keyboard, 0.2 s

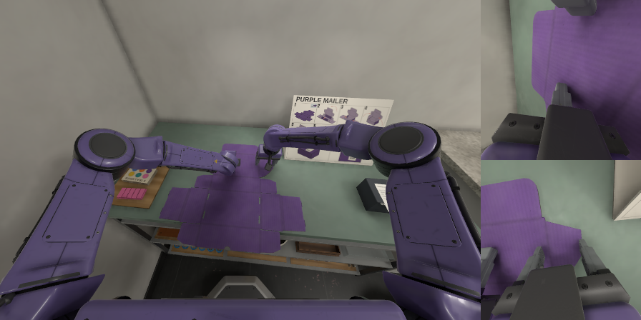R 119 582 499, -4 97 25, 100 5 -2, 70. L -40 591 519, 6 71 70, -6 70 -71, 0. Base. Head 0 49. Camera 1457, 0 75 66, 100 0 0

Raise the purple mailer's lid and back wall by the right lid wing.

R> d6 k5 q1
